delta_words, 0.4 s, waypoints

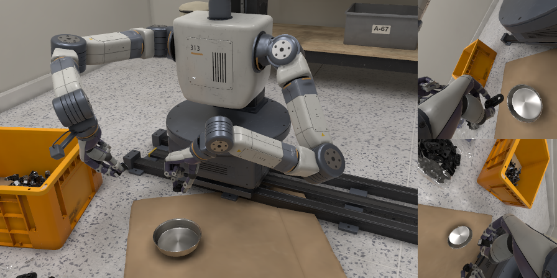R -262 560 879, 65 75 11, -69 52 51, 12, tips 15 31 124, 24 53 125, 7 62 125, -10 43 56, -22 42 51. L -103 641 917, -23 96 -14, 73 8 -68, 9, tips 15 -30 124, 15 -63 126, 6 -44 67, -10 -42 59, -21 -40 54. Base. Camera 885, -2 48 88, 100 3 0

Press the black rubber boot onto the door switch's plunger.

R right 29 up 7 near 14 tipaway 1 cw 12 tipright 12 close 12t501516495i498491496m499493497r500500500l501499501 L right 9 up 55 near 12 tipnear 4 ccw 1 tipleft 6 close 9t502493499i501508498m500500500r500500500l500500500 B500500500
